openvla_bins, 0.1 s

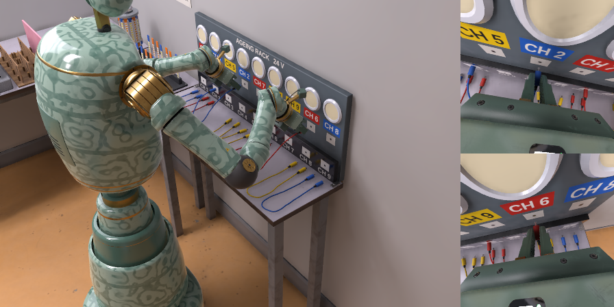R 237 -82 1729, 56 37 74, 57 47 -67, 12. L 21 -258 1981, 56 36 75, 58 47 -66, 11. Base. Camera 1149, -5 -80 -60

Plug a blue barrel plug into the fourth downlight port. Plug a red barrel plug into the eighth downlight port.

131 126 129 128 128 128 0 130 126 130 128 128 128 0 128 128 128
